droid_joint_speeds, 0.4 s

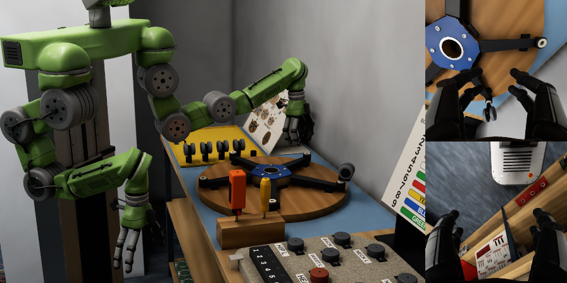R joints -5 -68 72 110 117 151 32, 266 -180 53, 0 0 -100, 0 100 0, 126, tips 18 -74 147, 18 74 147, -18 74 147, -18 -74 147. L joints 51 15 77 23 63 -145 -97, 426 589 175, 12 1 -99, 27 96 4, 47, tips 18 32 147, 18 -32 146, -18 -31 146, -18 32 147. Torso joints 656. Base. Camera 1048 -1172 782, -46 83 -32, 87 49 -1

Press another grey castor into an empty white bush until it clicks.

[0.00, 0.05, -0.07, 0.01, 0.04, -0.04, 0.04, 0.00, 0.000, 0.000, 0.000, 0.000, 0.000, 0.000, 0.000, 0.000, 0.000, 0.000, 0.000, 0.000, 0.54, -0.23, 0.20, -0.01, 0.19, -0.20, -0.83, 0.62, 0.000, 0.000, 0.000, 0.000, 0.000, 0.000, 0.000, 0.000, 0.000, 0.000, 0.000, 0.000, 0.014, 0.000, 0.000, 0.000]
